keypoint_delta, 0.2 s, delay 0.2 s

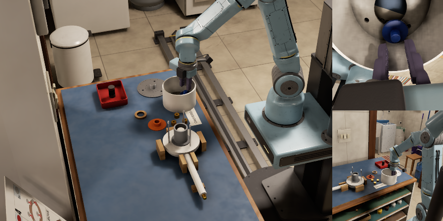R 43 1215 1660, -1 100 0, -70 0 72, 24. Camera 2172, -2 62 78, 100 3 0

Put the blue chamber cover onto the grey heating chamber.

R499533503496499503502499497
